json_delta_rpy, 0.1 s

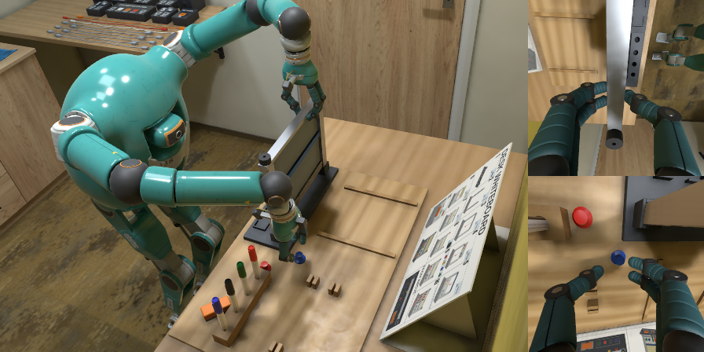R 638 -179 71, -1 17 -99, -9 98 17, 34, tips 0 -26 146, 12 25 147, -12 25 147. L 563 79 281, 2 0 -100, -100 1 -2, 17, tips 0 17 144, 12 -17 145, -12 -17 146. Base. Camera 1059 -836 980, -44 62 -65, 87 48 -14

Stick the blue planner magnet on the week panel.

{"right": {"position": {"x": -0.6, "y": 0.4, "z": -0.3}}, "left": {"grip": 0.02}}
